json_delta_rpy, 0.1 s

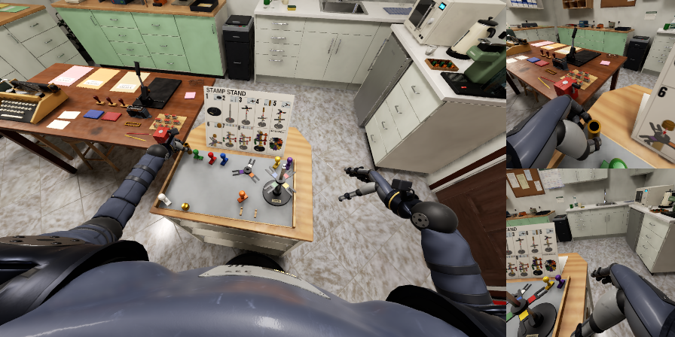R 425 -262 211, 21 63 -75, 95 -31 0, 96, tips 15 -12 123, 21 106 124, 4 106 125, -13 107 122, -28 104 102. L 622 421 58, 45 -38 -81, -64 -77 0, 11, tips 15 -27 124, 16 -62 125, 6 -44 72, -10 -40 64, -21 -39 58. Base. Head 8 57. Camera 119 10 716, 54 8 -84, 14 -99 0

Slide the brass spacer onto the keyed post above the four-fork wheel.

{"left": {"position": {"x": -0.3, "y": -1.2, "z": 12.0}, "grip": 0.00, "middle": {"middle_x": 0.0, "middle_y": -0.2, "middle_z": -1.6}, "ring": {"ring_x": 0.0, "ring_y": 0.0, "ring_z": -1.7}, "little": {"little_x": 0.2, "little_y": -0.5, "little_z": -1.7}}}
